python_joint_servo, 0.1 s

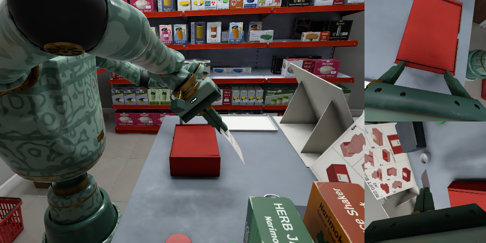R joints 119 38 -121 120 -149 81 -13, 532 -178 1050, 64 -8 -76, -76 10 -65, 0. L joints 49 32 -41 94 111 -108 -17, 486 126 933, -4 -51 -86, -100 7 0, 100. Torso joints 349. Base. Camera 428 -683 1301, 1 91 -41, 100 -2 -3
right.servo_j([2.082, 0.664, -2.109, 2.101, -2.592, 1.409, -0.224])
right.gripper.move(0.000)
left.servo_j([0.860, 0.559, -0.722, 1.649, 1.929, -1.883, -0.291])
left.gripper.move(0.100)
torso.move(0.349)
base.move(0.000, 0.000, 0.000)

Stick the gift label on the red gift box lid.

right.servo_j([2.079, 0.516, -2.077, 2.125, -2.598, 1.495, -0.128])
left.servo_j([0.847, 0.552, -0.724, 1.648, 1.901, -1.873, -0.298])
